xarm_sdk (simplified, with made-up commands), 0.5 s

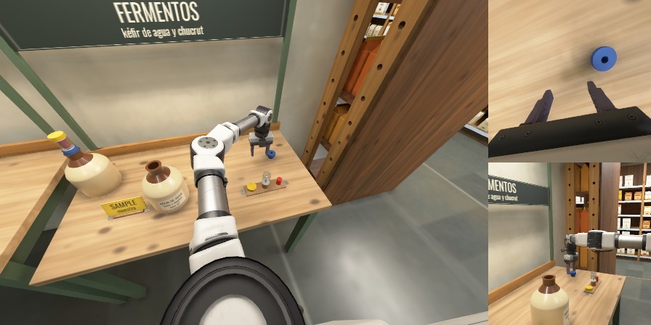R 878 -187 74, 0 0 -100, -1 -100 0, 66. Base. Camera 250 -12 669, 69 -10 -72, -15 -99 0
arm.set_servo_cartesian([877.9, -186.8, 74.2, -179.9, -0.2, -0.4])
arm.set_gripper_position(511)
base.move(0.0, 0.0, 0.0)

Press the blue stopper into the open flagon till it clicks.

arm.set_servo_cartesian([877.9, -186.8, 73.9, -179.9, -0.2, -0.4])
base.move(43.2, -30.8, -2.9)
